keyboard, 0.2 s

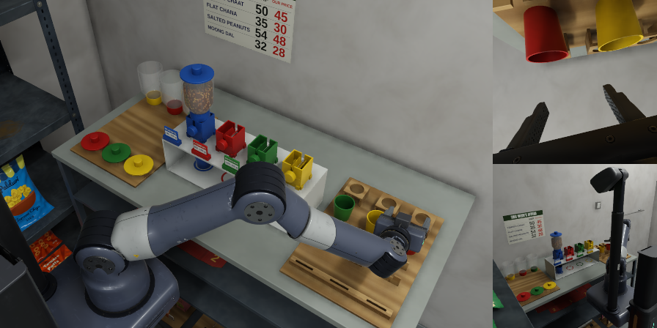R 418 918 769, 50 34 79, -86 10 50, 80. Base. Camera 1053, 0 69 72, 100 -1 0

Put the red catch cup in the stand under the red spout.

> d23 f22 s7 i4 e4 j2
